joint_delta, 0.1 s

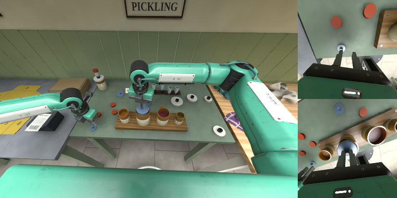R joints 90 13 -87 108 -90 93 -72, 458 51 169, 1 -1 -100, -22 -97 0, 13. L joints 89 75 -104 132 -100 79 -136, 402 335 71, -1 -1 -100, -24 -97 1, 30. Torso joints 600. Base. Camera 133 5 589, 67 2 -74, 3 -100 0

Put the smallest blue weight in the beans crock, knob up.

R498499500500500499500496 L485529494491484488469500 B500500500
